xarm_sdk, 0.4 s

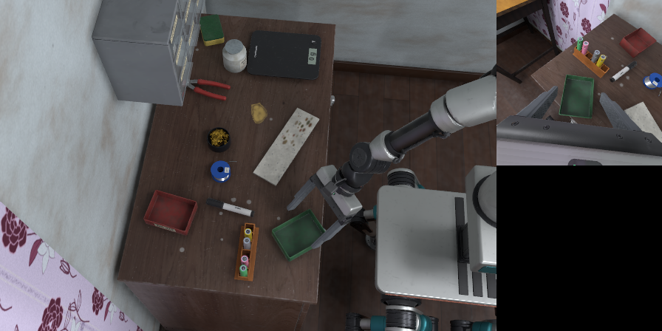R 518 114 81, 45 33 -83, 59 -81 0, 106. Camera 577 608 1425, 7 -43 -90, -99 -12 -2
arm.set_servo_cartesian([518.2, 113.7, 81.4, 179.7, -33.9, 36.5])
arm.set_gripper_position(704)

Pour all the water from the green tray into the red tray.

arm.set_servo_cartesian([521.3, 116.3, 30.1, 179.7, -33.9, 36.5])
arm.set_gripper_position(677)
